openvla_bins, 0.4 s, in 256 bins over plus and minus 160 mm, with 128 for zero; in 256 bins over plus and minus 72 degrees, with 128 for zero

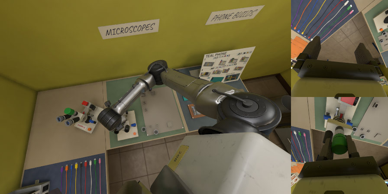R -149 147 603, 0 32 95, 79 -58 20, 37. L -367 403 382, 0 36 93, 64 -71 28, 94. Base. Head -50 69. Camera 1645, 0 -36 -93

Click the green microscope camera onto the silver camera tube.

128 129 130 128 128 128 0 128 128 128 128 128 128 255 128 128 128 128 128
